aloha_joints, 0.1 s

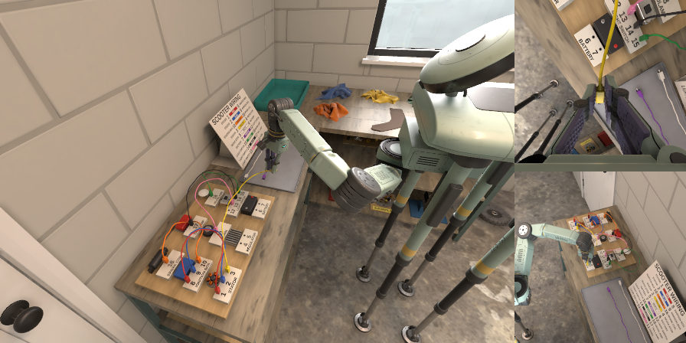R joints -70 112 68 109 70 102 -102, 659 92 199, 10 9 -99, 85 -53 4, 12. Torso joints 587. Base. Camera 439 808 812, 28 -71 -64, -94 -33 -5
[-1.222, 1.946, 1.186, 1.895, 1.220, 1.778, -1.784, 0.10, 0.587, 0.000, 0.000, 0.000]

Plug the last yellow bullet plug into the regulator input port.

[-1.310, 1.942, 1.092, 1.935, 1.288, 1.762, -1.625, 0.06, 0.587, 0.000, 0.000, 0.000]
